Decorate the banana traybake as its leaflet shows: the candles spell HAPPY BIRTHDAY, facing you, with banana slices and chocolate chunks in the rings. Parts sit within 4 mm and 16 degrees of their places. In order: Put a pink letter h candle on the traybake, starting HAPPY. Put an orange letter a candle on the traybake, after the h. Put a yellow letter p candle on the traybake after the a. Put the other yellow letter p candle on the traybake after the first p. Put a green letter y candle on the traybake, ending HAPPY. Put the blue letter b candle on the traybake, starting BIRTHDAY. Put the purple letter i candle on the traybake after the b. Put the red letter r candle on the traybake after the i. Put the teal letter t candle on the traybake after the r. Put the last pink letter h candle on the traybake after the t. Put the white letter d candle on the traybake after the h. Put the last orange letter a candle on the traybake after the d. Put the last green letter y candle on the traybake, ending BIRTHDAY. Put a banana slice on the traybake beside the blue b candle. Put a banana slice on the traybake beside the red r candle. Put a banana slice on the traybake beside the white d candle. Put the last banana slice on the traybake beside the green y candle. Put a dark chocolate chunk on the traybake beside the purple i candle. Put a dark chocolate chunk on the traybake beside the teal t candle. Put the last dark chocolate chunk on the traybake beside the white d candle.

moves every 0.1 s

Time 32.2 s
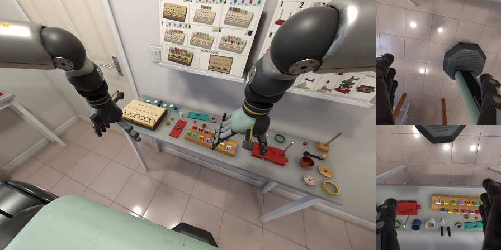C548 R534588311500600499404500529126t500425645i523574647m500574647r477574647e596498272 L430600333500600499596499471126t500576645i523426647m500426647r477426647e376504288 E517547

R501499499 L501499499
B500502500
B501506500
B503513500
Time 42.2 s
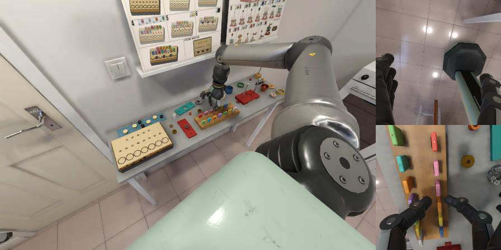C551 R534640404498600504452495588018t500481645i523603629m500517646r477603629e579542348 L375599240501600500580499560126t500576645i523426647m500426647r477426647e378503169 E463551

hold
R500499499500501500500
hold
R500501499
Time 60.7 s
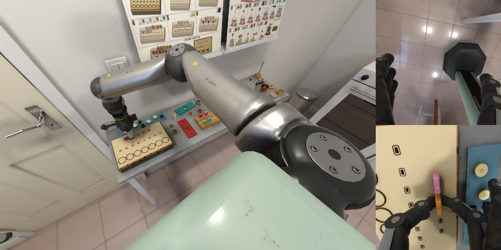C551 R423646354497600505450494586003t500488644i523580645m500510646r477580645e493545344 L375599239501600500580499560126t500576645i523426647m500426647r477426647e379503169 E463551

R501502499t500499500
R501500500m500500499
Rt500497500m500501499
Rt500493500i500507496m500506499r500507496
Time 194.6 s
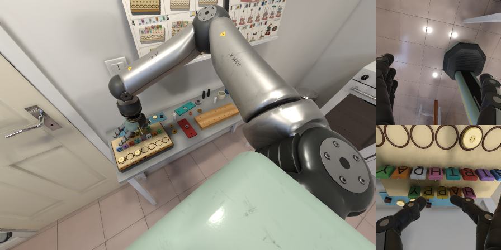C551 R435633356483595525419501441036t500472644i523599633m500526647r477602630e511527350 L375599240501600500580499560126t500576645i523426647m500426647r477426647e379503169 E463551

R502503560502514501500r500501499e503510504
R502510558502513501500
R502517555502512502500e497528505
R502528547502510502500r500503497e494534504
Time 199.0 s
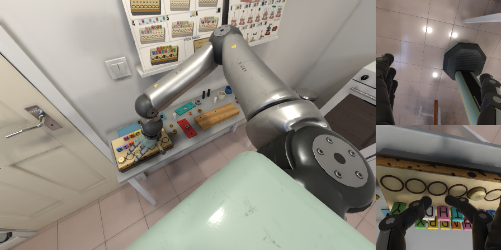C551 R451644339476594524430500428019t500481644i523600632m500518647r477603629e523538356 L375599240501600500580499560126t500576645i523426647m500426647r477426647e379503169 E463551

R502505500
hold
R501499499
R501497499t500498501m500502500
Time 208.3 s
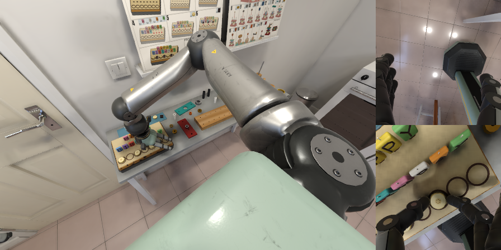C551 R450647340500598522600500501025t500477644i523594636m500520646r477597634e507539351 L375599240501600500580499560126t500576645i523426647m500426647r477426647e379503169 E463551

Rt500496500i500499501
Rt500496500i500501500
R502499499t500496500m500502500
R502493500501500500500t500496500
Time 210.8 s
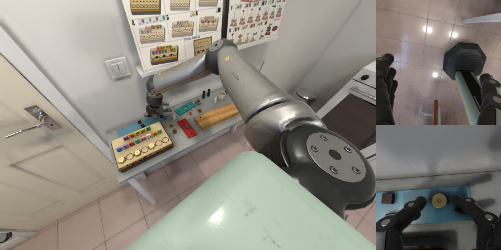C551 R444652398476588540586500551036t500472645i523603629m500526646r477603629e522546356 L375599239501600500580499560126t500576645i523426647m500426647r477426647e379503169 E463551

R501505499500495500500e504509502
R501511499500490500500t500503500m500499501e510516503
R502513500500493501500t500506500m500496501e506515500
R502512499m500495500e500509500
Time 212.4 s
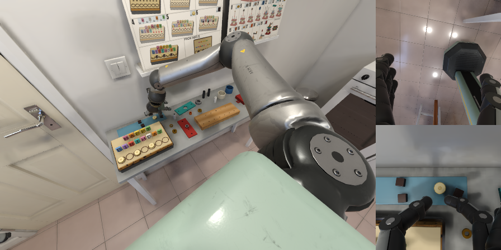C551 R448641389473588539582500557017t500481644i523596635m500517646r477595635e533541357 L375598239501600500580499560126t500576645i523426647m500426647r477426647e379503168 E463551

R524482453500503500500t500501500i500504497m500497500r500505496
R525489451499503499500i500499501r500499501e511488499
R524494450499503499500i500499502m500498499r500501499
R524498449500503500500t500499500i500501499m500502500
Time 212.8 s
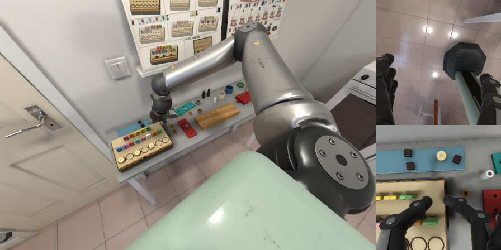C551 R458635369475588540584500554015t500482644i523599632m500514646r477599632e539536357 L375599240501600500580499560126t500576645i523426647m500426647r477426647e379503169 E463551

R525505450500503500500i500503497m500504501r500503497
R523511455r500504497
R515519469
R507522486m500501500e489510501
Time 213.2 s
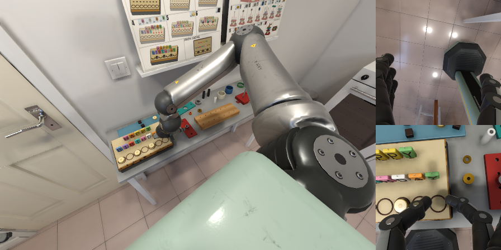C551 R467640350475588541586500552020t500481645i523602629m500518647r477602630e537539358 L375599240501600500580499560126t500576645i523426647m500426647r477426647e379503169 E463551

R503515496r500501499e493508501
Re499503500
R501500500
hold
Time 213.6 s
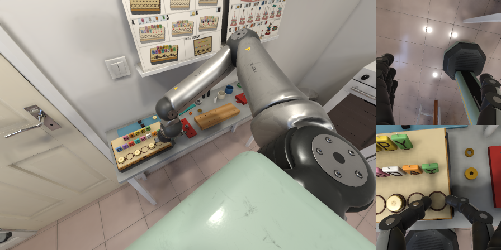C551 R467644349476588540586500551020t500480645i523602629m500518647r477603629e536540357 L375598240501600500580499560126t500576645i523426647m500426647r477426647e379503169 E463551

R501497499t500498500m500502500
R500487501t500494500m500505500
R497477506t500492500m500507500
R489476524m500506500
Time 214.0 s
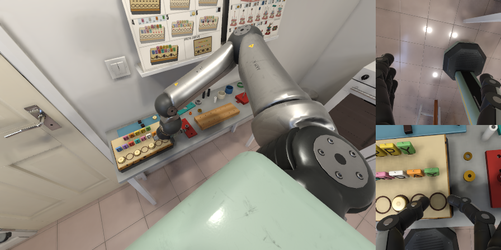C551 R466639351476588540586500551028t500476645i523602629m500522647r477603629e537537357 L375598240501600500580499560126t500576645i523426647m500426647r477426647e379503169 E463551

R480481543500499500500
R475490555500497500500
R473499558500496500500e496503501
R473507558500496500500e487506501
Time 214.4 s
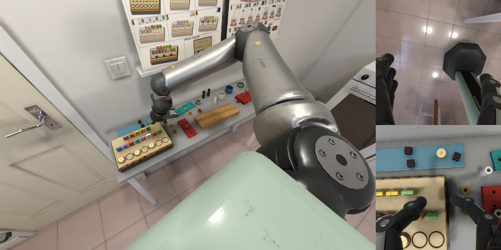C551 R456635373475588539584500554036t500472645i523602629m500526647r477603629e539537357 L375599240501600500580499560126t500576645i523426647m500426647r477426647e378503169 E463551

R474512556500496500500e481512501
R477523550500497501500e477520501
R480531542501497501500e475522499
R488534527
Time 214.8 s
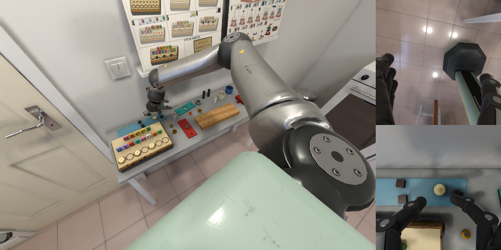C551 R445644395473589537581500559036t500472645i523602629m500526647r477603629e530543357 L375599239501600500580499560126t500576645i523426647m500426647r477426647e379503169 E463551

R495529512
R499516502
R501505499
hold
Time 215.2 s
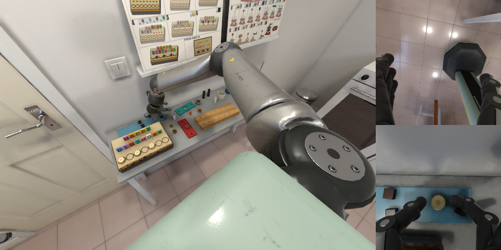C551 R443652398472588538581500559036t500472645i523602629m500526647r477603629e526548357 L375599239501600500580499560126t500576645i523426647m500426647r477426647e379503168 E463551

hold
R501506497
R501512496t500501500m500498500
R501512496t500504500m500495500
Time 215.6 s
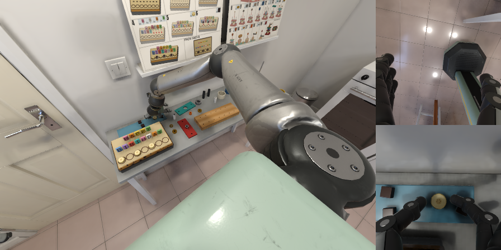C551 R444655397473588538581500559036t500472645i523602629m500526647r477603629e526550357 L375599239501600500580499560126t500576645i523426647m500426647r477426647e379503169 E463551

R500508498m500495500
R501505499t500504500m500495500
R501502500t500504500m500496500
R502501500t500502500m500499500
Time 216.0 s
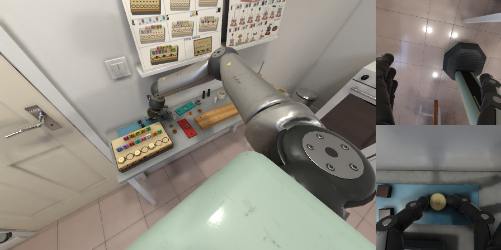C551 R443658397472588538581500559026t500476645i523602629m500520647r477603629e525552357 L375599239501600500580499560126t500576645i523426647m500426647r477426647e379503169 E463551

R502501499t500502500i500499501m500496499r500498502
R500501496499502499500t500502500i500498502m500496499r500495504
R498501491498504498500i500497503r500495504
R496501488497506498500t500502500i500496503m500496499r500496503
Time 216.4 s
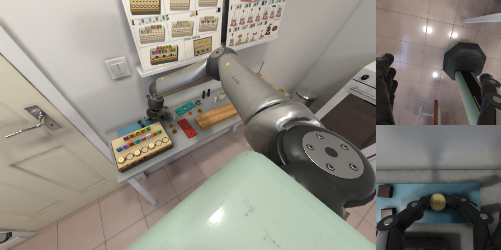C551 R442658396474589537583500556023t500478644i523601630m500519647r477598633e523552356 L375599240501600500580499560126t500576645i523426647m500426647r477426647e379503169 E463551

R496501488496508498500i500495504r500496503
R496501489495511497500i500496504r500496503
R496501489494512496500
R495501488494513497500i500496503
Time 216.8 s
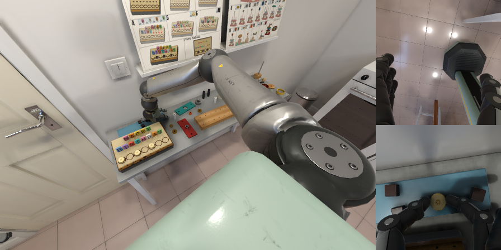C551 R441658391483592534590500543022t500479644i523597634m500519646r477594636e516552355 L375599240501600500580499560126t500576645i523426647m500426647r477426647e379503169 E463551

R495501488493514497500i500499500
R496501488492515497500
R496501489492515497500i500501500m500497499
R498500493495509498500m500499500
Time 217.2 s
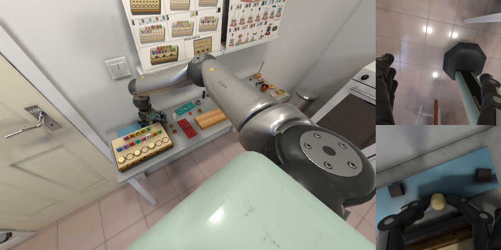C551 R439657387494596527597500522022t500479644i523596635m500518646r477594636e507554352 L375599240501600500580499560126t500576645i523426647m500426647r477426647e379503169 E463551

R500499497t500499500m500501500
R502498499i500498501
R502496499t500498500m500501500
Rt500498500m500502500
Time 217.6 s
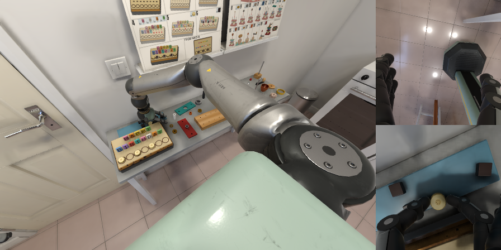C551 R439657386495597525598500520024t500478645i523594636m500520647r477594636e507554351 L375599239501600500580499560126t500576645i523426647m500426647r477426647e379503169 E463551

Rt500496500i500502499m500504500r500502499
Rt500495500i500505496m500506500r500505496
Ri500506495r500506495
Ri500504496r500505495
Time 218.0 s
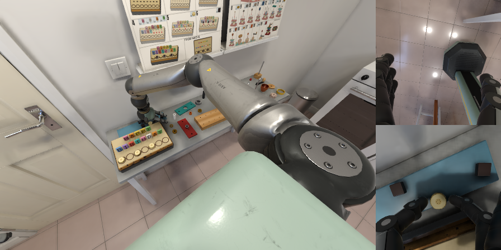C551 R438657386495597526598500520033t500474645i523596635m500525647r477598633e507554351 L375599239501600500580499560126t500576645i523426647m500426647r477426647e379503169 E463551

Ri500504497r500504496
Rr500503498
R502498499
Ri500504496
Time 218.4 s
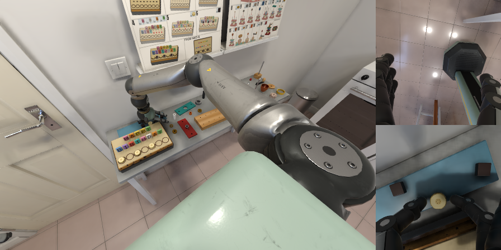C551 R439656386495597526598500520035t500473645i523599633m500526647r477603629e507554351 L375599239501600500580499560126t500576645i523426647m500426647r477426647e379503169 E463551

Ri500504496
R501499500
Ri500502498
R501501500500498501500t500503500i500504497m500496500
R502503499500493501500t500504500m500495500
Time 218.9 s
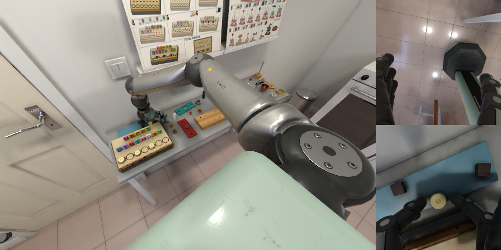C551 R438657386494597525598500521035t500473645i523599633m500525647r477602629e507554351 L375599239501600500580499560126t500576645i523426647m500426647r477426647e379503169 E463551

R504503499500492500500t500504500m500495500
R503502500t500504500m500495500
Rt500504500
Rt500502500i500498501m500496499r500499501
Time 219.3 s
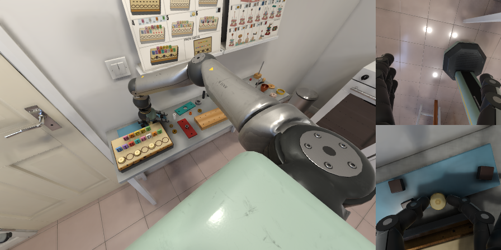C551 R439657386492597525596500528025t500478645i523602629m500520647r477602629e509554352 L375599239501600500580499560126t500576645i523426647m500426647r477426647e379503169 E463551

R501501499i500497503r500497502
Rt500502500i500495504m500495499r500497503
Ri500494505m500496499r500497502
Ri500497502r500495504
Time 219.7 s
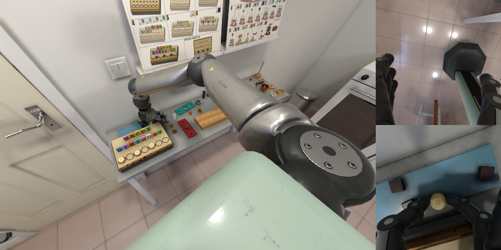C551 R439657386492596525596500528023t500478645i523594636m500519646r477598633e509554352 L375599240501600500580499560126t500576645i523426647m500426647r477426647e379503169 E463551

hold
R502496499
R502488499m500496499r500497502
R504475497
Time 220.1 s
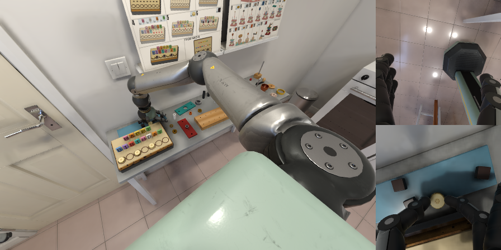C551 R439654386493597525596500528019t500479645i523593637m500516646r477594636e509553352 L375599239501600500580499560126t500576645i523426647m500426647r477426647e379503168 E463551

R508464491t500502500m500498500
R515461482m500498500
R522466473t500502500i500510492m500500501r500510492
R527475466499501500500m500499500r500509493
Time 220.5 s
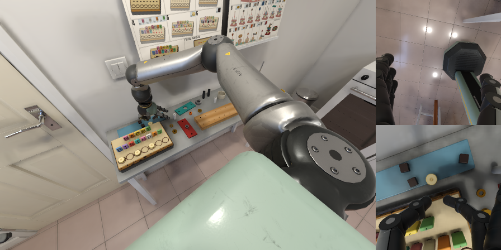C551 R446639377492596525596500528016t500481645i523597634m500515646r477598633e519543355 L375599239501600500580499560126t500576645i523426647m500426647r477426647e379503169 E463551

R530484462t500502499i500506495m500498499r500504497e524486504
R531491461m500498499e522489503
R532496459t500501500i500501499m500501500r500500501e518486501
R532503460499501499500t500498500i500503497m500504501r500502498e512489500
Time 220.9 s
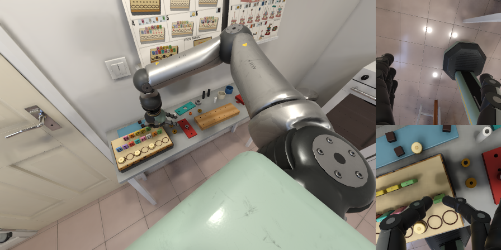C551 R459635360492596525596501527014t500482644i523599632m500514645r477601631e529537356 L375599240501600500580499560126t500576645i523426647m500426647r477426647e379503169 E463551

R531510462t500498501m500505502r500503498e510501501
R523516471i500504496m500504501r500502498e506510502
R512521485i500503497e501513502
R504517496500500500500i500503498
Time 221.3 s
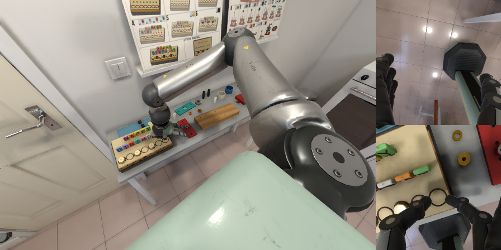C551 R467643350493597525596500526020t500480645i523599632m500518647r477602629e532540357 L375599240501600500580499560126t500576645i523426647m500426647r477426647e378503169 E463551

R502509499
Ri500504497
Ri500502498
hold
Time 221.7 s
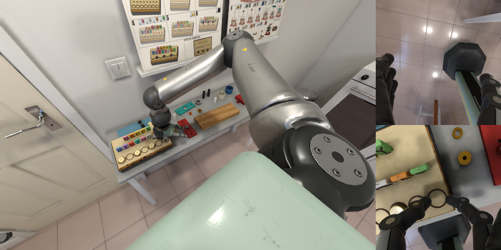C551 R467644350493597525596500527021t500480645i523602630m500519647r477603629e532541357 L375599240501600500580499560126t500576645i523426647m500426647r477426647e379503169 E463551

R500492500t500496500i500501499m500503500
R498479503t500493500m500507500
R488474516500502500500t500493500m500507500
R473479535499503500500
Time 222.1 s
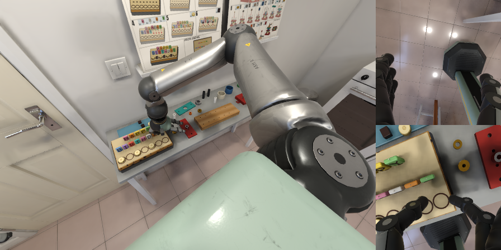C551 R463636355493597525597500525033t500474645i523601630m500525647r477603629e532537357 L375599240501600500580499560126t500576645i523426647m500426647r477426647e378503169 E463551

R462490549498504500500
R459501555498505500500e463502494
R460514553499505500500e456511492
R463526549500505500500
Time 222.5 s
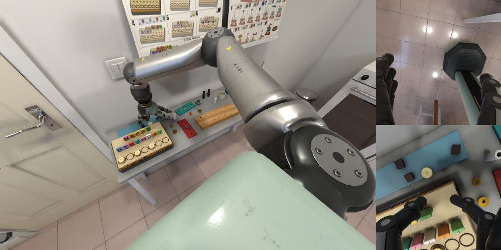C551 R445639378496597522598500518035t500473645i523602630m500526647r477603629e518539354 L375599240501600500580499560126t500576645i523426647m500426647r477426647e379503169 E463551

R473534536500504500500
R486534519
R496526507501501501500
R501512501
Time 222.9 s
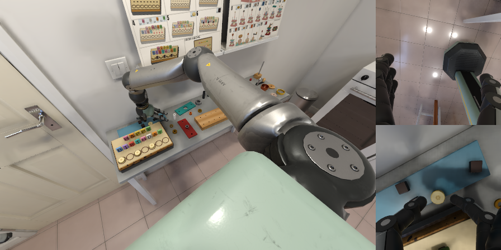C551 R439652386497598522599500514035t500473645i523602630m500526647r477603629e506549351 L375599239501600500580499560126t500576645i523426647m500426647r477426647e379503168 E463551

R502502500
hold
hold
hold
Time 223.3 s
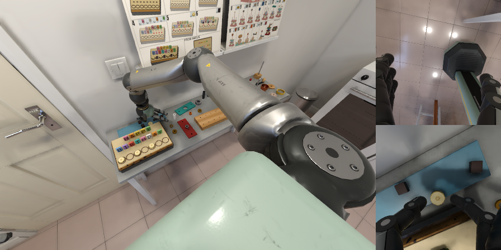C551 R439652386497597522599500514035t500473645i523602630m500526647r477603629e506549351 L375599239501600500580499560126t500576645i523426647m500426647r477426647e379503169 E463551

R502506498500496500500
R502512497500493500500
R502513498500495500500
R501511500
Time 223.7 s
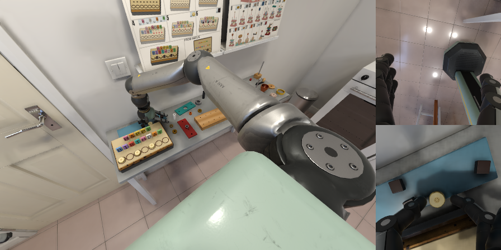C551 R439657385495598522598500521035t500473645i523602630m500526647r477603629e506552351 L375599239501600500580499560126t500576645i523426647m500426647r477426647e379503169 E463551

R501506500
R501502499
Rt500499500
Rt500501500i500501499m500498500
Rt500505500m500495500
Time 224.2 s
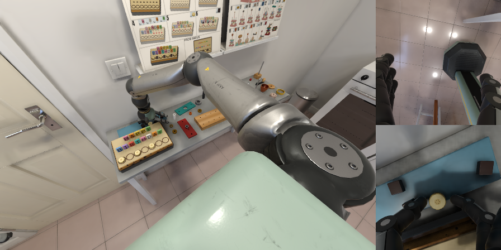C551 R439658386495597522598500521035t500473645i523601630m500526647r477603629e505553351 L375599240501600500580499560126t500576645i523426647m500426647r477426647e379503169 E463551

hold
Rm500495500
Rt500504500m500495500
Ri500501499m500496499r500498502
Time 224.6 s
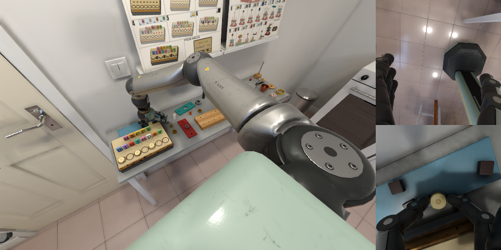C551 R439658386495597522598500521026t500477645i523601631m500521647r477603629e505553351 L375599240501600500580499560126t500576645i523426647m500426647r477426647e379503169 E463551

Rt500503499i500499501m500496499r500495504
Ri500498502
Rr500496504
Ri500498501r500496503
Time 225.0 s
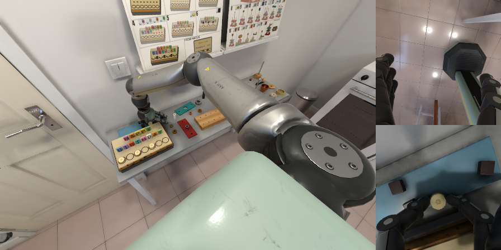C551 R438658386495597522598500521024t500478644i523599632m500520646r477598633e505553351 L375599240501600500580499560126t500576645i523426647m500426647r477426647e379503169 E463551

Ri500498501r500496503
Ri500499501
Ri500496503r500498501
hold
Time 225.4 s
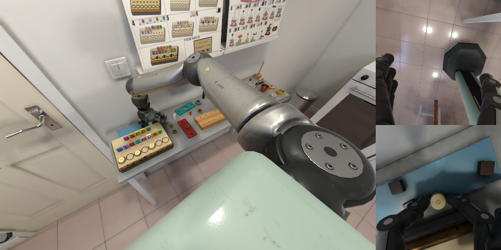C551 R439658386495597522598500521023t500478644i523596635m500519646r477594636e505553351 L375599240501600500580499560126t500576645i523426647m500426647r477426647e379503169 E463551

R503500500i500498501
R503499500i500499501
R502497499
R502495499
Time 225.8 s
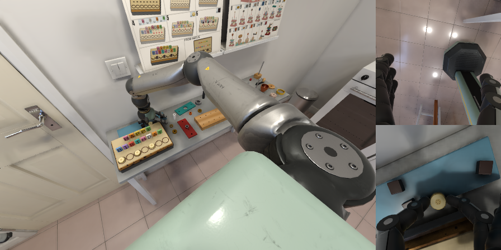C551 R439657385495597522598500521023t500478644i523594636m500519646r477593636e506552351 L375599239501600500580499560126t500576645i523426647m500426647r477426647e379503169 E463551

R501491500t500502500i500500499
R501489500i500501499
Ri500500499
hold
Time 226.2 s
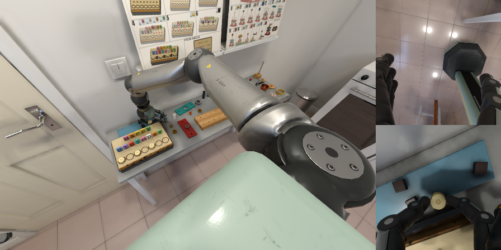C551 R439654385495597522598500521023t500479645i523593636m500519646r477593636e506550351 L375599239501600500580499560126t500576645i523426647m500426647r477426647e379503169 E463551

R501499499i500499501
hold
hold
hold
R503489499
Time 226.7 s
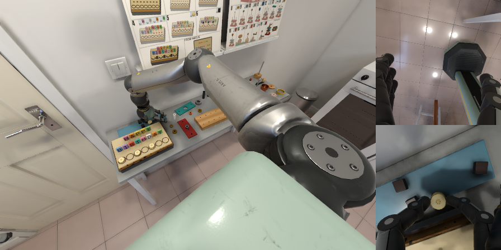C551 R439654385495597522598500521023t500479645i523593637m500519646r477593636e506550351 L375599239501600500580499560126t500576645i523426647m500426647r477426647e379503169 E463551

R505478496
R512468487500499500500
R519464476
R527469467500498500500
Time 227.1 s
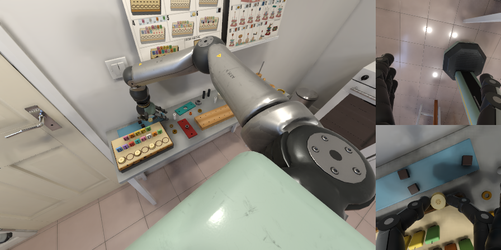C551 R443642380495597522598500522023t500479645i523593637m500519646r477593636e514542354 L375599239501600500580499560126t500576645i523426647m500426647r477426647e379503168 E463551

R533479460
R535488457499498500500e530489505
R535495456499498500500e525492503
R536504456
